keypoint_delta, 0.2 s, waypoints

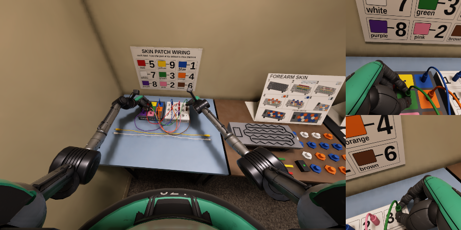R 102 558 570, -52 76 40, 64 3 77, 0, tips 14 37 124, 18 57 126, 6 45 63, -10 43 56, -22 42 51. L -151 558 547, 65 76 6, 14 -4 -99, 0, tips 14 -37 124, 18 -56 126, 7 -45 63, -10 -43 56, -22 -42 51. Base. Head 0 49. Camera 619, 0 77 64, 100 0 0

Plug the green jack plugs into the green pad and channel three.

R500512501500501498500501498t503521491i502478490m500500500r500500500l501500501 L500512501500501498500501498t504476490i502524489m500500501r500500501l500500500 B500500500 E500500
